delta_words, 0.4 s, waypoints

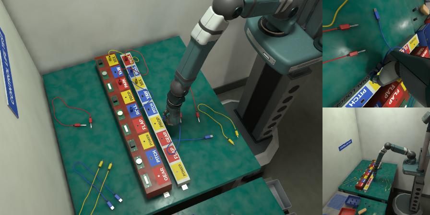R 20 1171 724, -48 78 40, 31 58 -75, 1, tips 17 36 124, 16 60 126, 7 44 67. Base. Camera 1226, 0 83 55, 100 0 0

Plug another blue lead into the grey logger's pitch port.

R left 1 up 1 near 3 tipnear 3 ccw 6 tipleft 9 close 1t499504499i501495499m500500500 B500500500
